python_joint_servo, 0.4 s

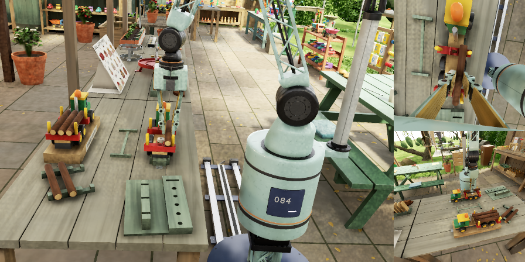R joints 100 19 141 -1 20 77, -51 -447 116, 0 0 -100, -6 100 0, 22. Torso joints 34. Base. Camera 1236 -369 667, -92 2 -40, -1 100 7
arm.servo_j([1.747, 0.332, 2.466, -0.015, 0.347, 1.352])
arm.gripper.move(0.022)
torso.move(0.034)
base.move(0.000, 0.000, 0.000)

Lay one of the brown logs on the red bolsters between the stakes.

arm.servo_j([1.747, 0.346, 2.473, -0.016, 0.324, 1.353])
arm.gripper.move(0.000)
